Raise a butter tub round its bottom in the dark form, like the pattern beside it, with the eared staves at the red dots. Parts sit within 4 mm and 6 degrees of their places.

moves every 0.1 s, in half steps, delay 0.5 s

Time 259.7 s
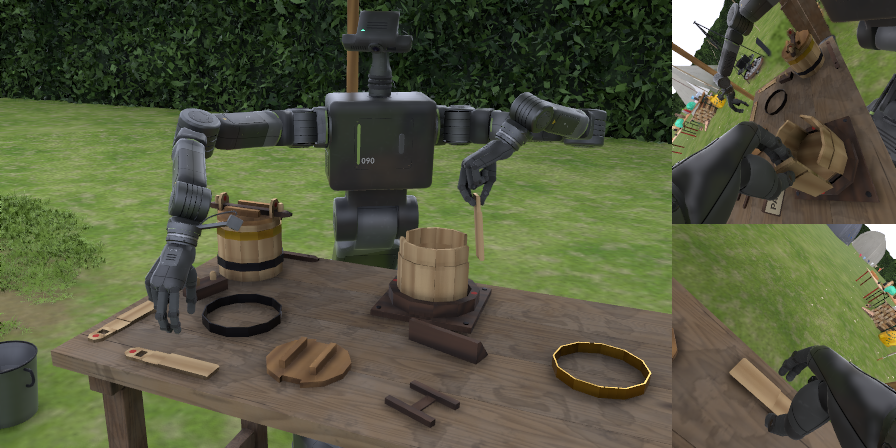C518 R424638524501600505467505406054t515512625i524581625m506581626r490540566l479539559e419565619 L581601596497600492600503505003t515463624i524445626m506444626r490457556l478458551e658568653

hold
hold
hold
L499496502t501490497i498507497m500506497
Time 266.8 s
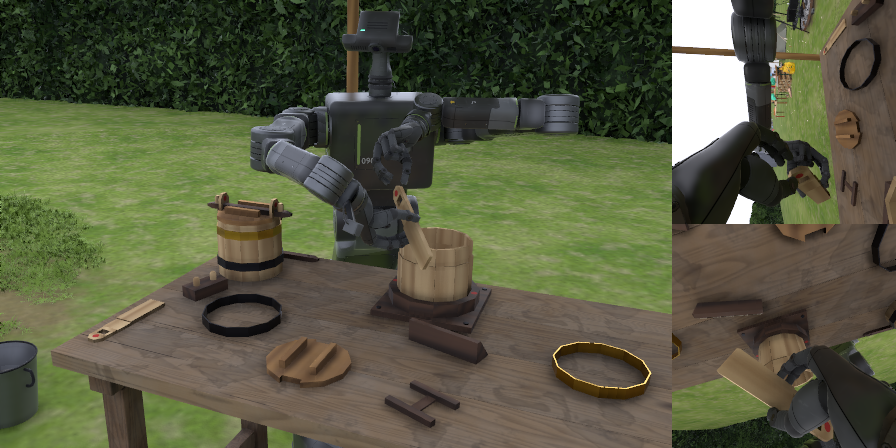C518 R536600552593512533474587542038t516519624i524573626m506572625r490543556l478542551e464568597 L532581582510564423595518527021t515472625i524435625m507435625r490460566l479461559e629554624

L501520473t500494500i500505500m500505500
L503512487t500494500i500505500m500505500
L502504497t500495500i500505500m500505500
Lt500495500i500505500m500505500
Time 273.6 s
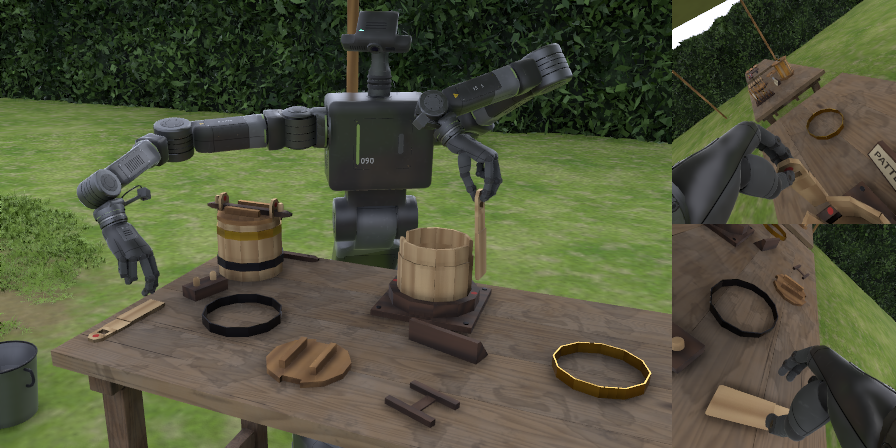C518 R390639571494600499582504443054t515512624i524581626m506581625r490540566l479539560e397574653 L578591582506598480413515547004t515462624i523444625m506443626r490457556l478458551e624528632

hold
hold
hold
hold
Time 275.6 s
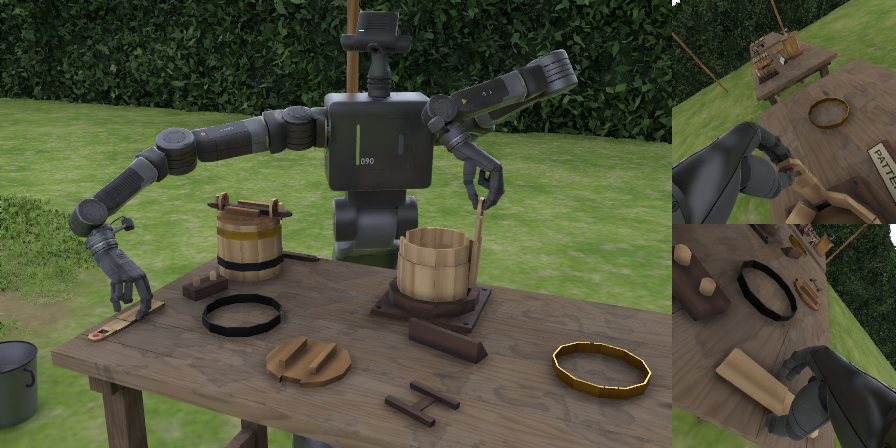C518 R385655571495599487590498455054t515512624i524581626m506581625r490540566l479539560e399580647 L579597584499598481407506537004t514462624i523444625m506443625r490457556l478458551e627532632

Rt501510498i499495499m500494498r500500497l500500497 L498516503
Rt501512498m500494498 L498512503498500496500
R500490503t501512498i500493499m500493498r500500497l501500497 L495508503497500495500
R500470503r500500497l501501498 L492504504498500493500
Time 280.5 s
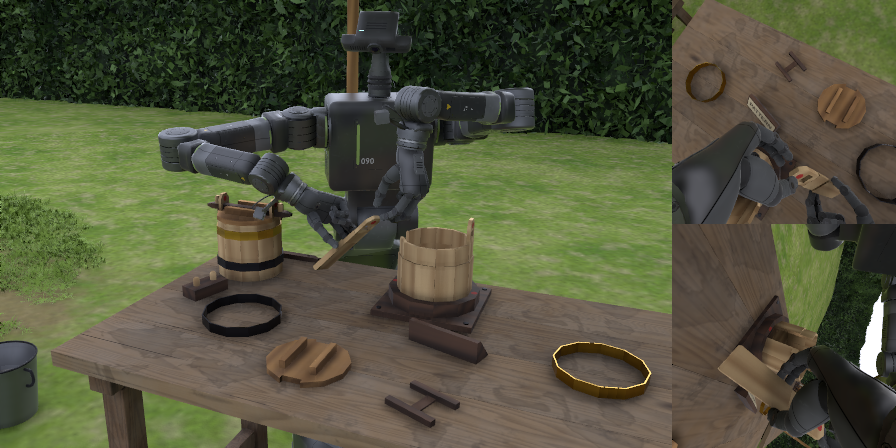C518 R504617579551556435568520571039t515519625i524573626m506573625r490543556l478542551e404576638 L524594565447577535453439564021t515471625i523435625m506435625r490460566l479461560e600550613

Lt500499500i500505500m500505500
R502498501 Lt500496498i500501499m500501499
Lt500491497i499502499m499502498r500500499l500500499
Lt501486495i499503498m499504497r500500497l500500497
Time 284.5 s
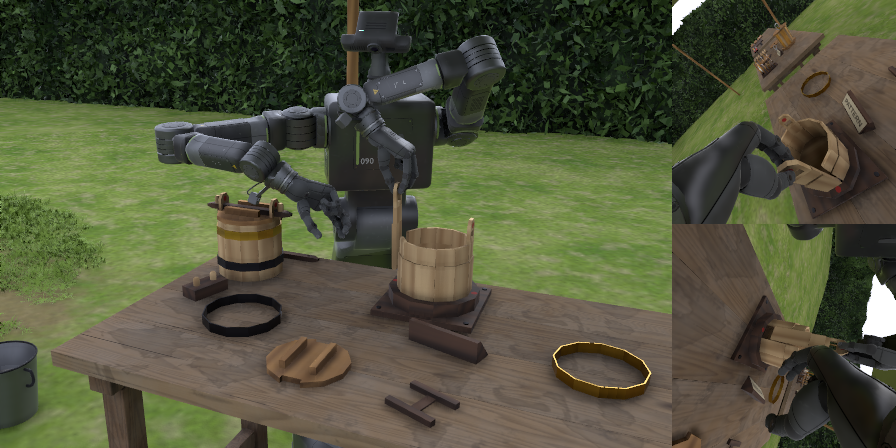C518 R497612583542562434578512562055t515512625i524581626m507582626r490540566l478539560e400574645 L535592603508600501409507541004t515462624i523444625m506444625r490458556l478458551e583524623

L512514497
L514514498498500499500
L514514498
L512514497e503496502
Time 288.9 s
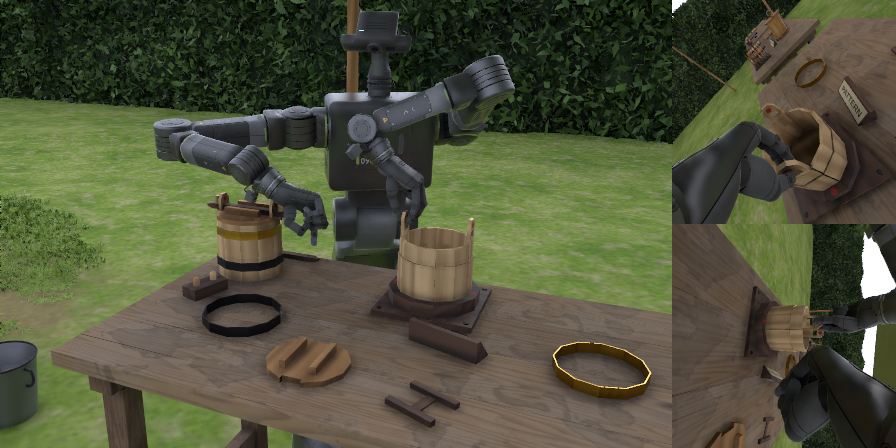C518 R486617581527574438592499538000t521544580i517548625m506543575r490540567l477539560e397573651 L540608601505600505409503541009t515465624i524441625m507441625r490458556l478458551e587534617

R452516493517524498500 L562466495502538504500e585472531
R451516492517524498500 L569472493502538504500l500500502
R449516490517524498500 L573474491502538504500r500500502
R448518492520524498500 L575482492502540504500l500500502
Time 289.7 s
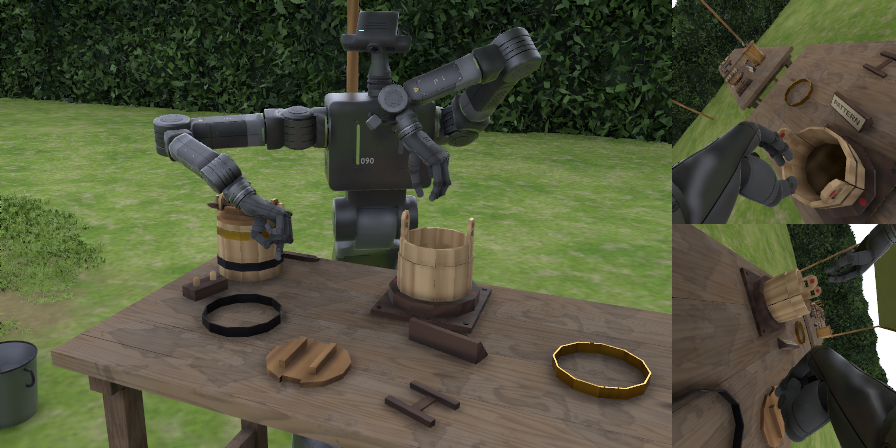C518 R466625578511587452599489503000t521544580i517548625m506543575r490540567l477539560e395572660 L554594600504600505426500567021t515471624i524435625m507435625r490460565l478460557e603520629

R450518489518522499500 L572506496500538503500
R452518490518522499500 L568510498499538502500
R452520490518524499500 L565514498499540502500
R456522491517524498500 L560514499499540502500
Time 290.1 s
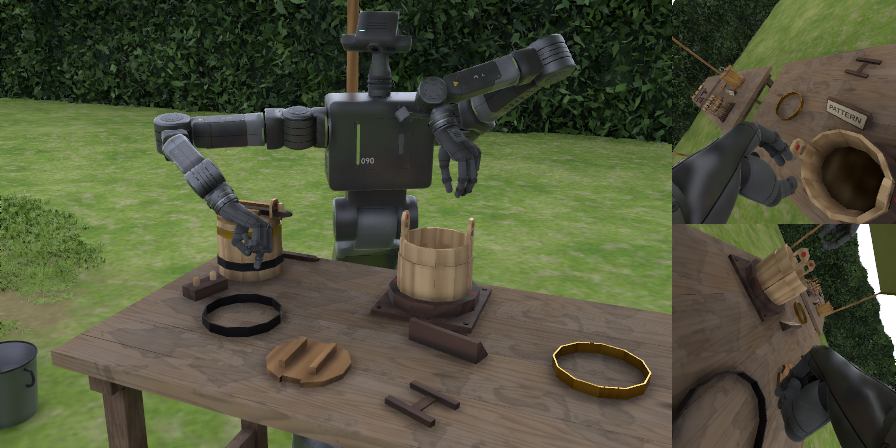C518 R453630577505593464598488482000t521544580i517548625m506543575r490540567l477539560e394572663 L571592598503600504451498587021t515471624i524435625m507435625r490460566l479460559e632525640

R461524492517524498500 L555514498499538502500
R463524492520522498500 L551514497497538500500
R463524492520522498500 L545514497499538502500
R468524492518524499500 L540510498499540502500
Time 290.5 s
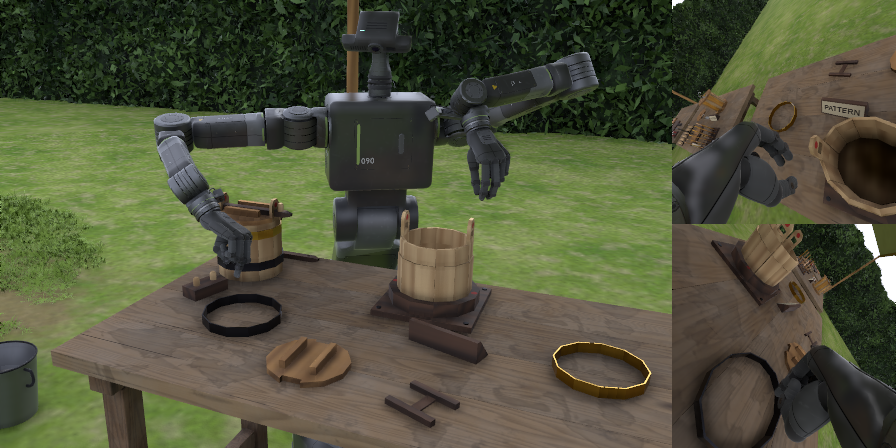C518 R443634575501597475594490467000t521544580i517548625m506543575r490540567l477539560e394572663 L584594597503600504473497596021t515471624i524435625m507435625r490460566l479460559e646534650

R473526492518524499500 L536506500498540503500
R482520494514518498500 L526502500496530502500
R491510498 L513500500497516500500
hold
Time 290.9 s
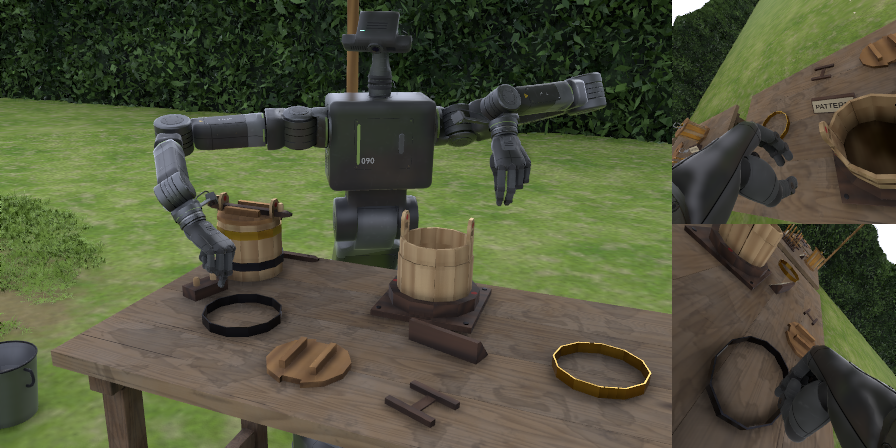C518 R435639573500599489587494451000t521544580i517548625m506543575r490540567l477539560e394573661 L595597597503600502501498600021t515471624i524435625m507435625r490460566l479460559e659546664

hold
hold
hold
hold
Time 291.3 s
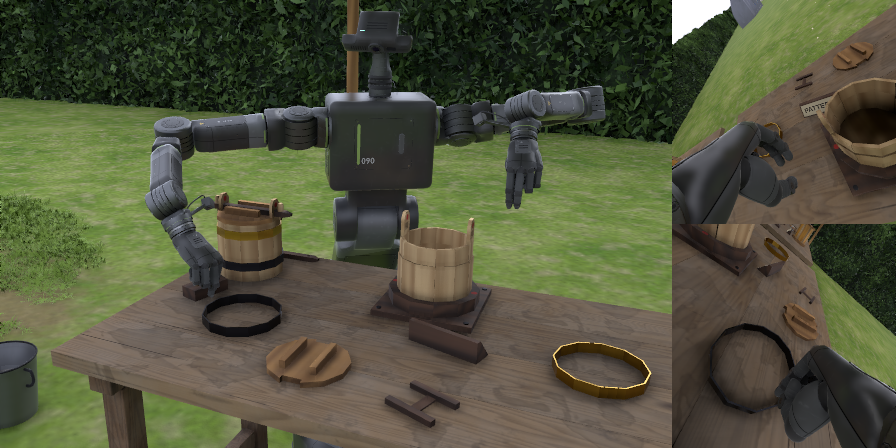C518 R430644572501600500579500438000t521544580i517548625m506543575r490540567l477539560e395574658 L601598597502600500524500597021t515471624i524435625m507435625r490460566l479460559e664554674

R501498498
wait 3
R500530497
R500558497e505506481
R498562499
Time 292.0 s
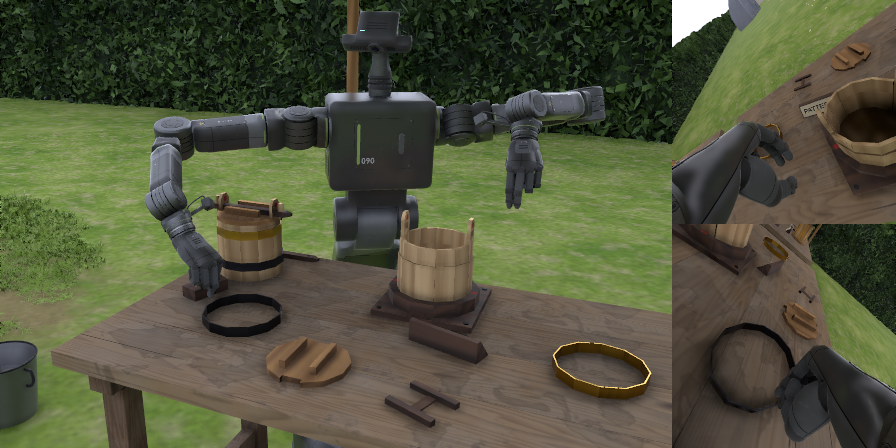C518 R430644572500600500579500438000t521544580i517548625m506543575r490540567l477539560e395574658 L601598597502600499525500597021t515471624i524435625m507435625r490460566l479460559e664555674

R500538497
R500524500
R502512501
hold
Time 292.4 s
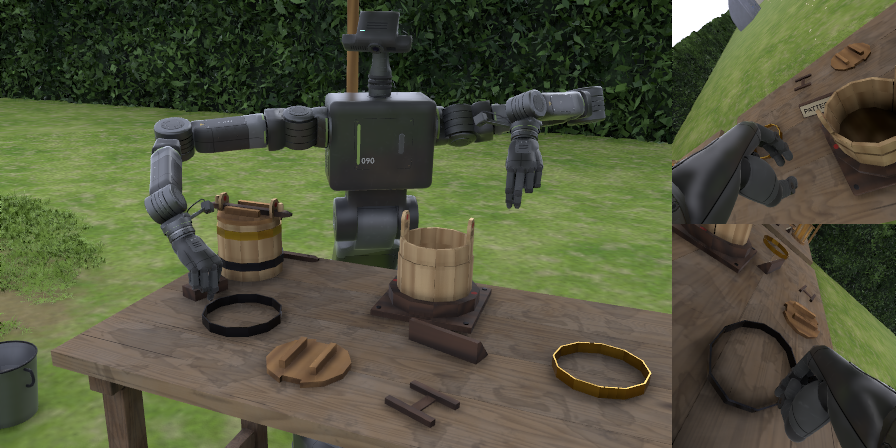C518 R430650572501600500579500438000t521544580i517548625m506543575r490540567l477539560e396575655 L601598597502600499525500597021t515471624i524435625m507435625r490460566l479460559e664555674

hold
R496498499
R490498500
R486498502
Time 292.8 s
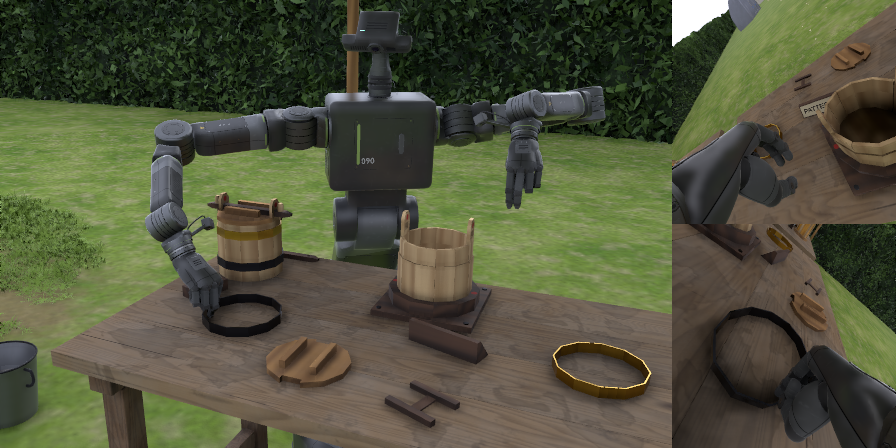C518 R429656572501600500579500438000t521544580i517548625m506543575r490540567l477539560e397576653 L600598597502600499525500597021t515471624i524435625m507435625r490460566l479460559e664555674

R484498500
R480498500i500499500
R474498500
R472498501
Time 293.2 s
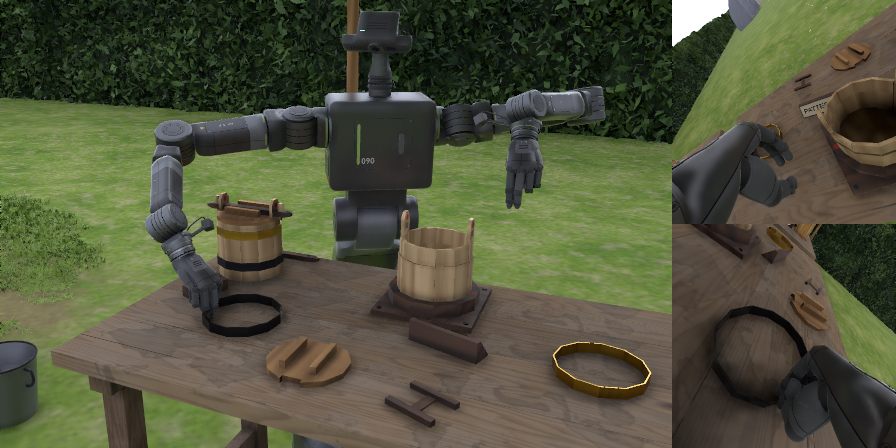C518 R428657572501600500579500438000t521544580i517548625m506543575r490540567l477539560e397576653 L600598597502600499525500597021t515471624i524435625m507435625r490460566l479460559e664555674

R473498502i500499500
R482498501
R494496501
R503484500
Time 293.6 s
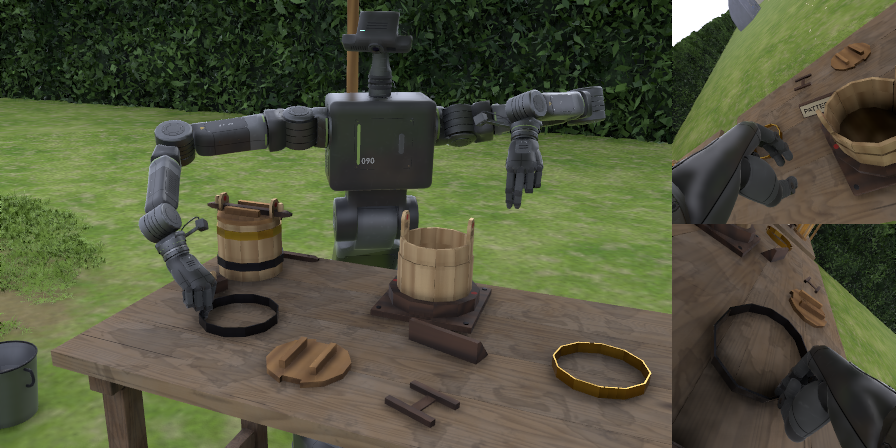C518 R424656572500600500579500438000t521544580i517548625m506543575r490540567l477539560e397576654 L601598597502600499525500597021t515471624i524435625m507435625r490460566l479460559e664555674

R506464499
R506432499
R504414501
R503434500
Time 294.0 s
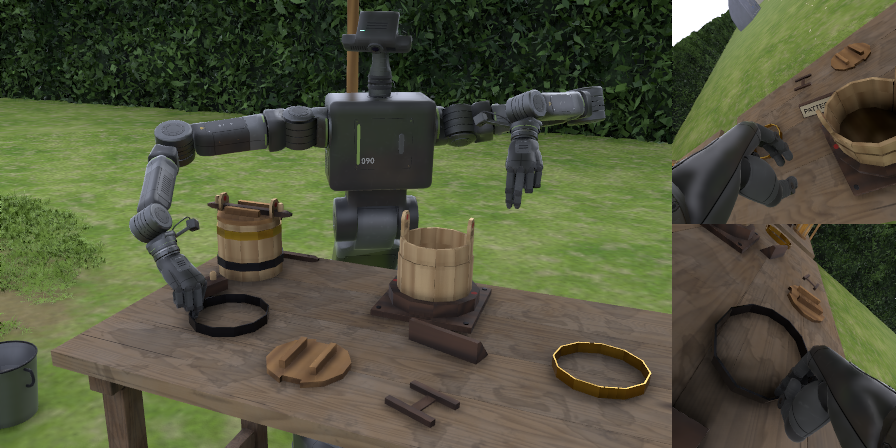C518 R420656572501600500579499438000t521544580i517548625m506543575r490540567l477539560e397576654 L600598597502600499525500597021t515471624i524435625m507435625r490460566l479460559e664555674

R502474501502500501500
hold
hold
hold
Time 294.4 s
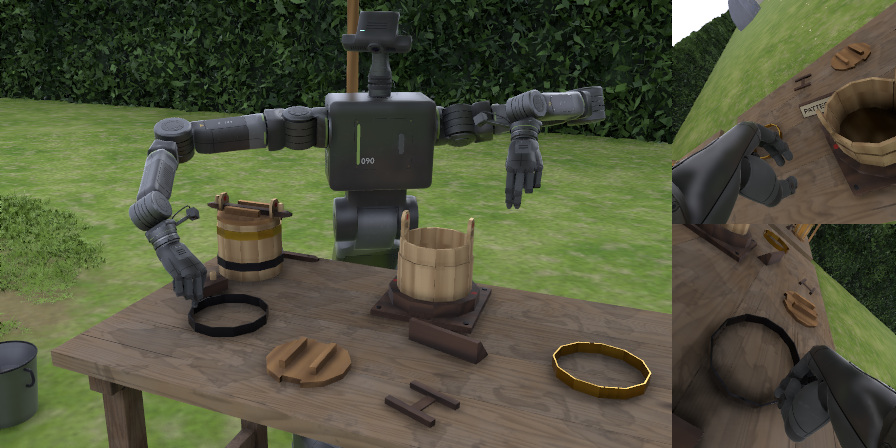C518 R421647572500600500579499438000t521544580i517547624m506543575r490540567l477539560e396575656 L600598597502600500525500597021t515471624i524435625m507435625r490460566l479460559e664555674

Lt500501500i500498501
Lt500510502i499488503m499508494
Lt500524502i497474502m498519477
Lt500534499i494467498m499520461
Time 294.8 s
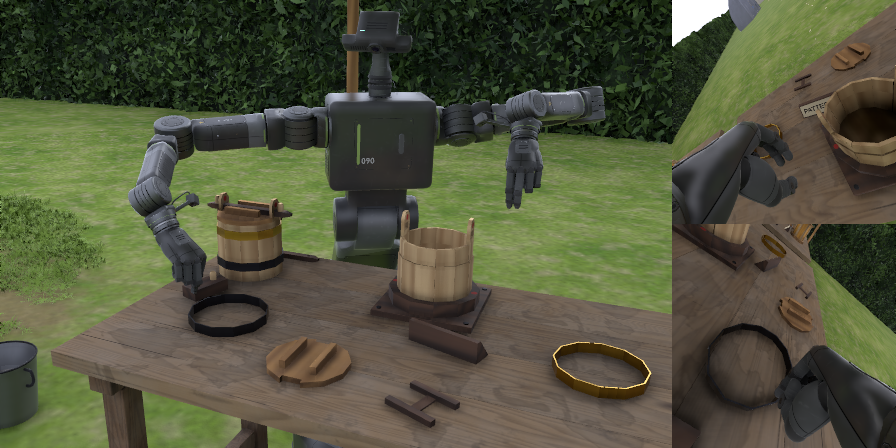C518 R421642572500600500579500438000t521544580i517547624m506543575r490540567l477539560e395573658 L600598597502600499525500597021t515471624i524435625m507435625r490460566l479460559e664555674

Lt501531497i495473496m500511464
Li496485496m501502474
Li496494498m501500488
hold
Lt500501500i499498499m500500498
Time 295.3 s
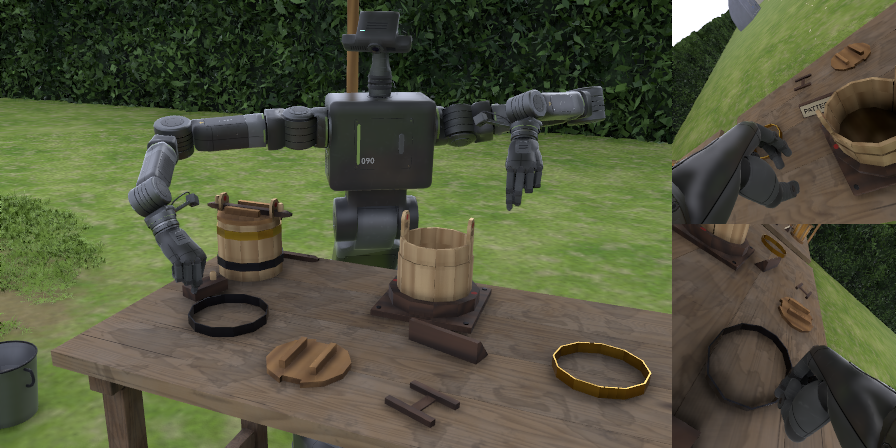C518 R421642572500600500579500438000t521544580i517547624m506543575r490540567l477539560e395573658 L600598597502600499525500597033t515481626i523422628m506446616r490460566l479460559e664555674

hold
Rt499500502i499503501
Rt499498518i498518504
Rt496481539i497538504
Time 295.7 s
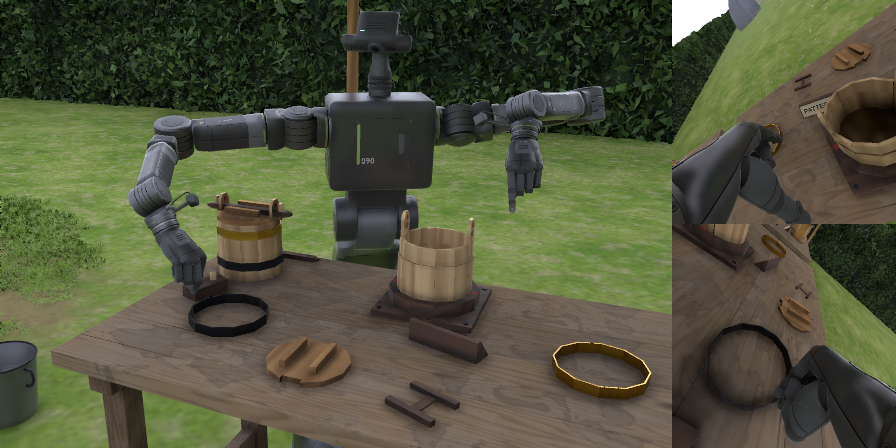C518 R421642572500600500579500438000t521544580i517547624m506543575r490540567l477539560e395573658 L600598597502600499525500597070t515512623i516396624m506457576r490460566l479460559e664555674

Rt496458540i499548499l501500500
Rt496448523i500539495
Rt498463506
Rt499482499
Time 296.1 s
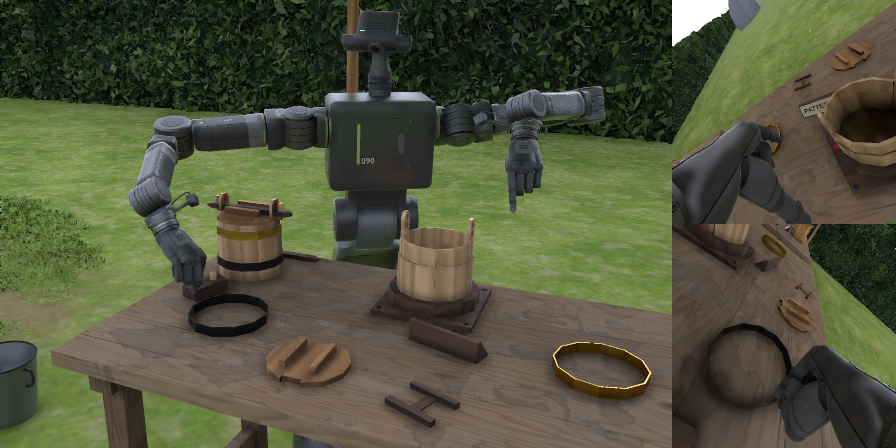C518 R421642572500600500579500438000t521544582i517550625m506543575r490540567l477539560e395573658 L600598597502600499525500597072t515512623i516395624m506457574r490460566l479460559e664555674

Rt499493498
Ri500501500
hold
hold
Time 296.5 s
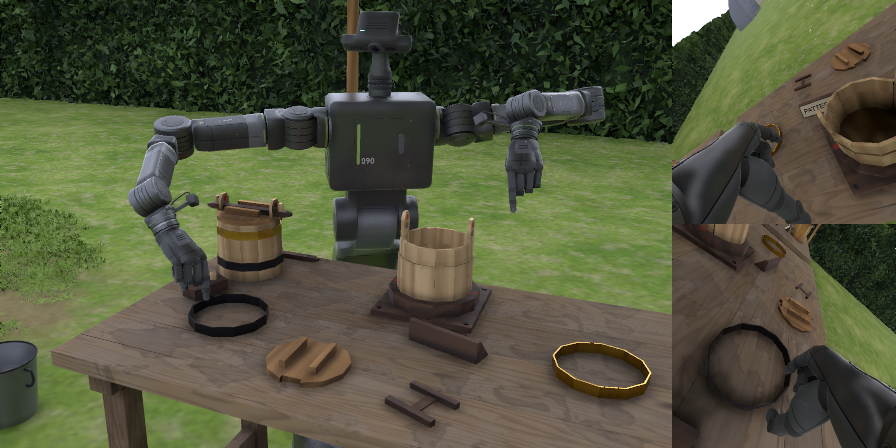C518 R421642572500600500579500438048t516507625i515597626m506543575r490540567l478539560e395573658 L600598597502600499525500597072t515512623i516395624m506456574r490460566l479460559e664555674

B501500497
B502500486
B504499472
L501500498 B507498458
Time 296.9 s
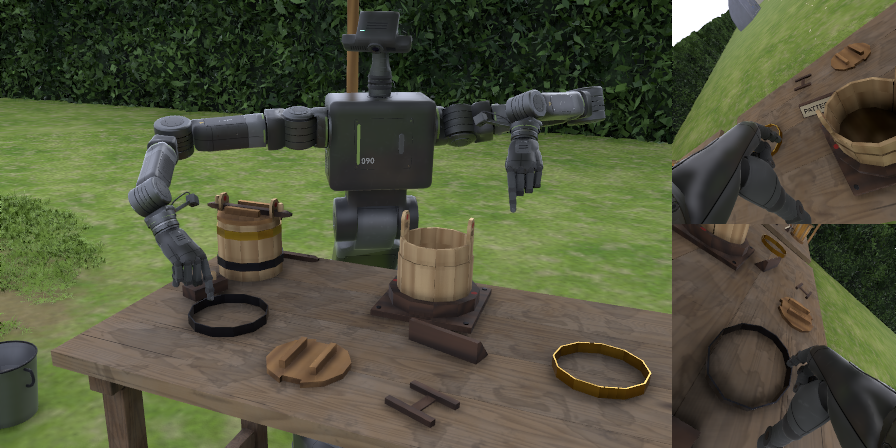C518 R421642572500600500579500438072t515488623i515606623m506543575r490540567l478539560e395573658 L600598597502600499525500597072t515512623i516395624m506456574r490460566l479460559e664555674

B509497446
B510497436
B511497430
B511496428
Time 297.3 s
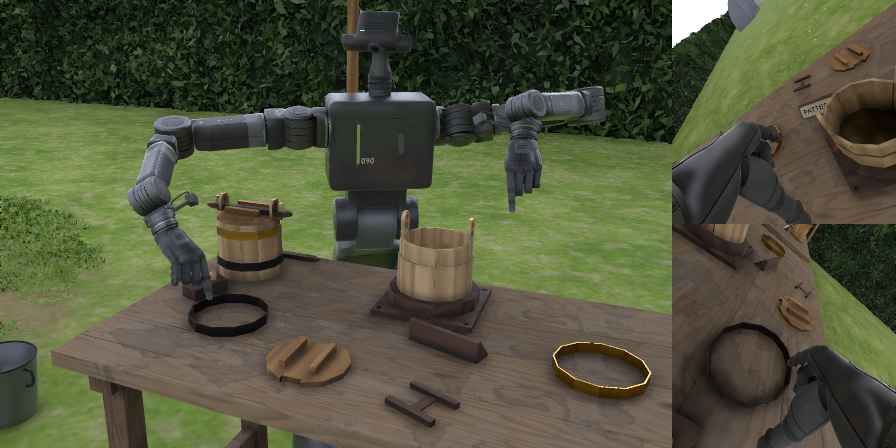C518 R419642573500600500578500437072t515488623i515606624m506543575r490540567l478539560e395573660 L599598595502600499527500596072t515512623i516395624m506457574r490460566l479460559e664555672

B511496428
B511497431
B510497437
B508498447
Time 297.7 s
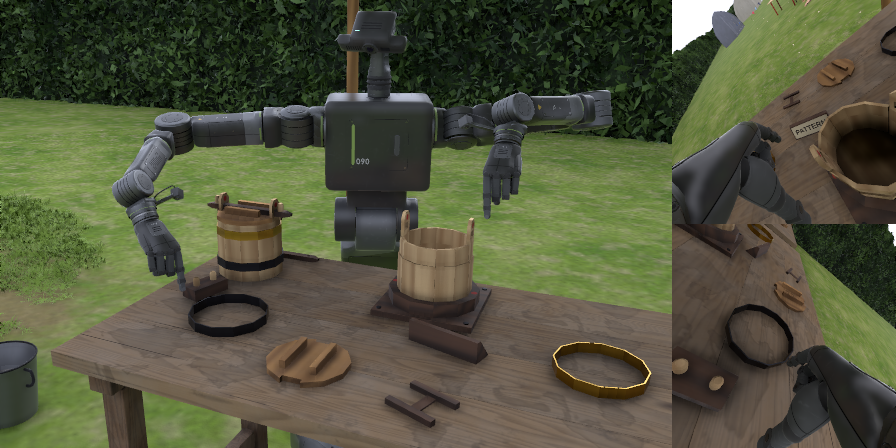C518 R402642588500600500567500426072t515488623i515606624m506543575r490540567l478539560e391573678 L583598582502600499541500591072t515512623i516395624m506457574r490460566l479460559e658555647

B507498458
B505499471
B502499487
hold
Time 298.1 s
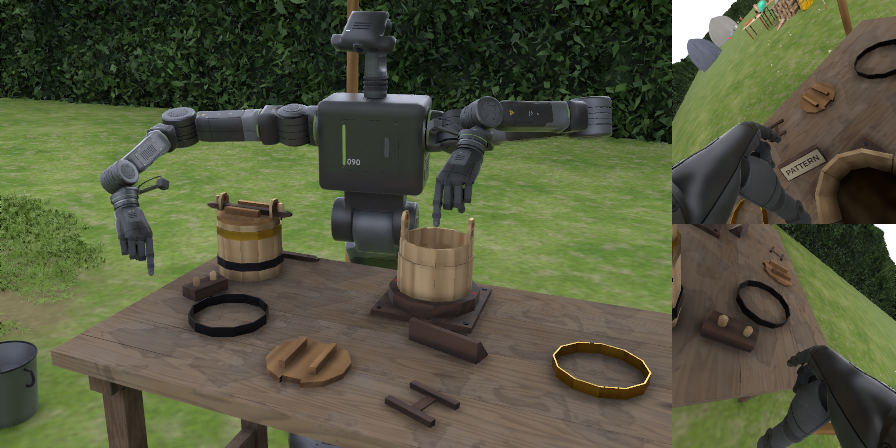C518 R381642613500600500549500413072t515488623i515606624m506543575r490540567l478539560e390573703 L556598568502600499560500580072t515512623i516395624m506457574r490460566l479460559e645555615

hold
hold
hold
hold
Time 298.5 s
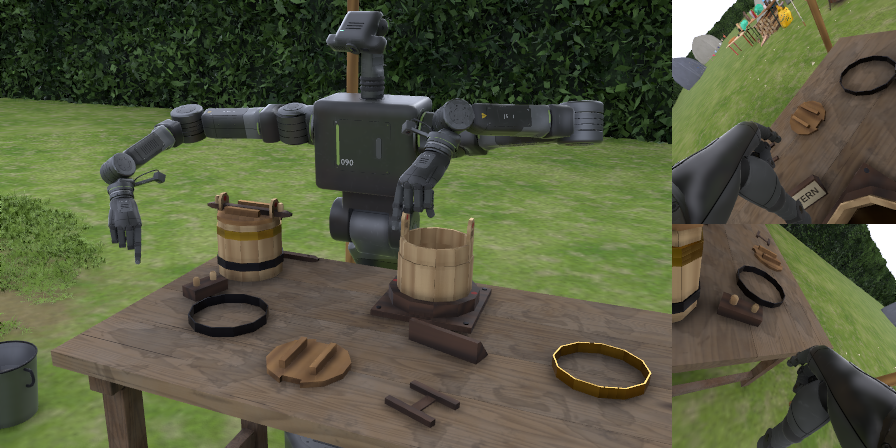C518 R371642630500600500537500407072t515488623i515606624m506543575r490540567l478539560e392573718 L539598562502600499570500571072t515512623i516395624m506457574r490460566l479460559e633555597

hold
hold
hold
hold
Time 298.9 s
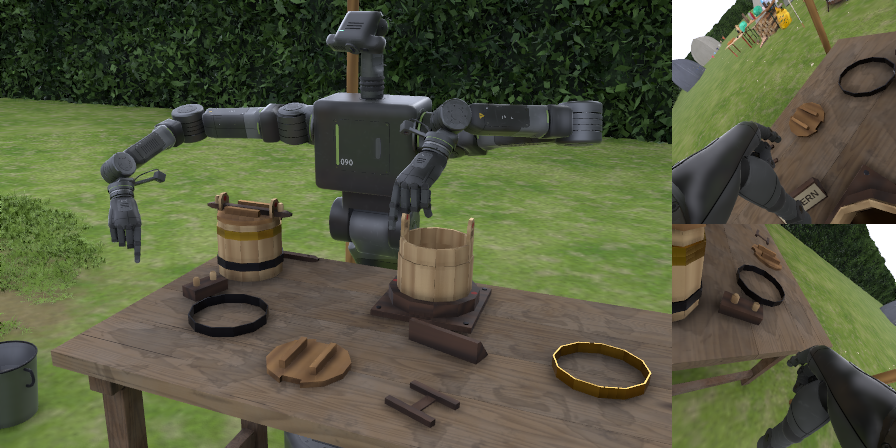C518 R371642631500600500537500407072t515488623i515606624m506543575r490540567l478539560e392573719 L539598562501600499570500571072t515512623i516395624m506457574r490460566l479460559e633555597

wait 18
R512492484490500490500 L465508506510486500500
R523486467480502477500t500509502i500492502 L427518509518474499500t500496502i500509502
R534490448477504471500t500514502i500487502 L398524514520470500500t500490502i500514502
R542498434477506471500t500509502i500490502 L389526515518472504500t500488501i500509501e389458438
R554504425481508475500t500507501i500495501m500500498r500500498l501501499 L391528516514474508500t499488500i499505500e388468448
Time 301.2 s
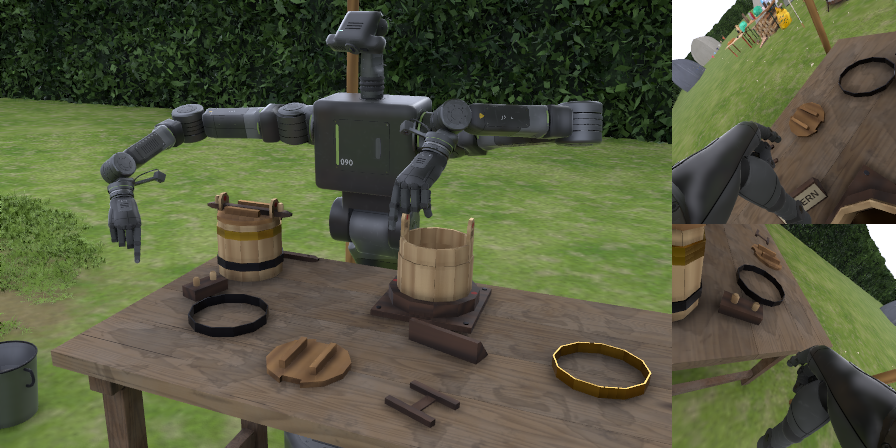C518 R371642631500600500537500407072t515488623i515606624m506543575r490540567l478539560e392573719 L539598562501600499570500571072t515512623i516395624m506457574r490460566l479460559e633555597

R560506420486508476500t500501500i500500499m500500499r500500499l501500500 L395532517511474509500t499497500i499504500
R565504414490510480500t500502499i500498499 L398540519509474512500t500496500
R562504414495512483500t500501499m500500501r500500501 L404548516507476513500t500497500i500504500r500500499
R564502415501512486500t500503500i500496500 L406556516505476517500t500499500i500501500e400524472
